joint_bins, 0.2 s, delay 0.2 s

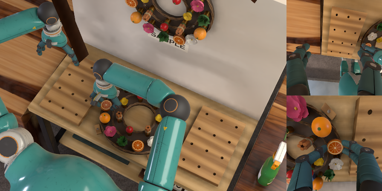R joints 136 23 -93 83 111 -77 -6, 447 122 871, -1 0 -100, -1 100 0, 34, tips 0 -25 145, 12 26 146, -12 27 146. L joints 147 92 -99 104 -65 98 -43, 467 324 1022, 0 0 -100, 10 -100 0, 125, tips 0 71 146, 12 -70 147, -12 -71 147. Torso joints 366. Base. Camera -285 -397 2428, 46 23 -86, 47 -88 2

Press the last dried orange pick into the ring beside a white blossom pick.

126 127 127 127 126 129 128 38 128 127 128 128 129 129 128 129 129 128 128 128 127 128 128 127 253 128 128 128 128 128 128 128 128 128 128 128 128 128
